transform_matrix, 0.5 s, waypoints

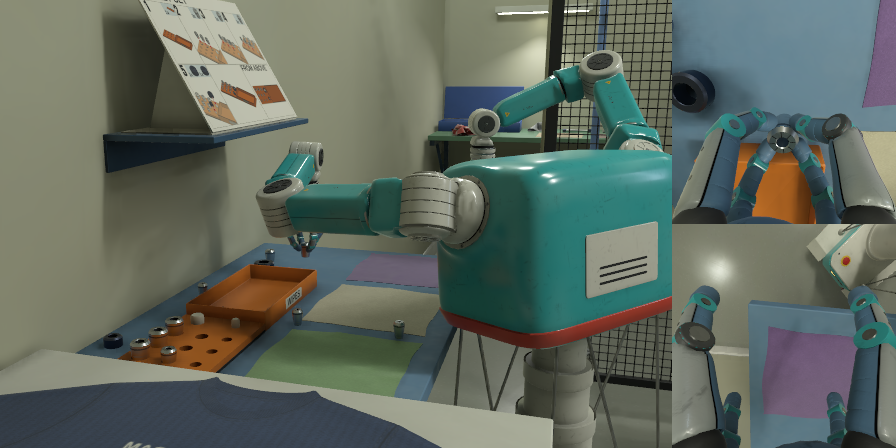R 434 -213 142, 0 0 -100, 0 100 0, 126, tips 0 -73 123, 72 0 123, 0 72 123, -72 0 123. L 590 200 78, 7 -2 -100, -10 -100 1, 19, tips 0 15 123, 17 0 123, 0 -17 123, -17 0 123. Base. Camera -801 1007 488, 82 -53 -22, -54 -84 -1
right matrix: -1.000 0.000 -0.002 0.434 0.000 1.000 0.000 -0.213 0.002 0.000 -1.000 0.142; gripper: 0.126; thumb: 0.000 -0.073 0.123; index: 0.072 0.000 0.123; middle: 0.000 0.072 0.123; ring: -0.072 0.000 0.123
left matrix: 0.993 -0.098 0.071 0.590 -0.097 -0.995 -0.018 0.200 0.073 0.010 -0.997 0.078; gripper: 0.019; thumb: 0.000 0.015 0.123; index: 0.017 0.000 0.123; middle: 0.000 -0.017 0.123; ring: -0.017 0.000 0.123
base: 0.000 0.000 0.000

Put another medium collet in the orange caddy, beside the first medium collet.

right matrix: -1.000 0.000 -0.001 0.434 0.000 1.000 0.000 -0.213 0.001 0.000 -1.000 0.142
left matrix: 0.993 -0.099 0.066 0.464 -0.098 -0.995 -0.018 0.341 0.068 0.011 -0.998 0.079; gripper: 0.004; thumb: 0.000 0.004 0.117; index: 0.001 0.000 0.115; middle: 0.000 -0.001 0.115; ring: -0.001 0.000 0.114
